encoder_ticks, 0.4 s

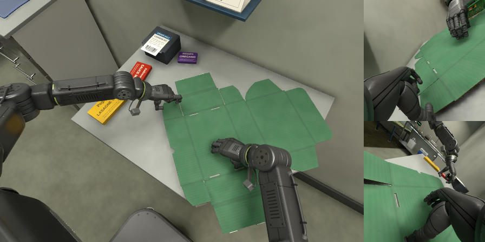R joints 44 33 -56 83 88 -65 -60, 503 -83 17, 0 9 -100, 0 100 9, 75, tips 13 -5 104, 17 83 105, 4 83 105, -10 83 102, -23 83 88. L joints 45 53 -65 96 63 -33 2, 550 185 29, 11 -14 -98, -78 60 -17, 30, tips 12 -10 91, 13 -68 91, 5 -37 63, -8 -34 56, -18 -33 50. Torso joints 745. Base. Camera 267 -164 751, 32 34 -89, 61 -79 -8
2551,2425,1416,2994,3052,1307,1369,75,13,-5,104,17,83,105,4,83,105,-10,83,102,-23,83,88,2561,2650,1307,3143,2770,1667,2076,30,12,-10,91,13,-68,91,5,-37,63,-8,-34,56,-18,-33,50,745,0,0,2048

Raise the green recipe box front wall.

2545,2423,1420,2987,3062,1311,1353,59,14,7,106,17,83,105,4,83,105,-10,83,102,-23,83,89,2634,2449,1329,2950,2580,1502,2316,30,13,-10,91,13,-68,91,5,-37,63,-9,-34,56,-18,-33,51,744,0,0,2048
